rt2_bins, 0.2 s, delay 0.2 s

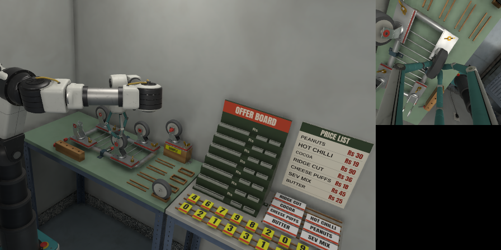R 456 -217 168, 5 0 -100, -100 -1 -5, 20, tips 0 -24 199, 8 10 197, -7 10 196. Base. Camera -636 -1120 981, 81 39 -45, 49 -86 13

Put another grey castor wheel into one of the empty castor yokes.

0 128 127 123 128 128 128 248 128 128 128 128 128 128 128 128 128 128 128 128
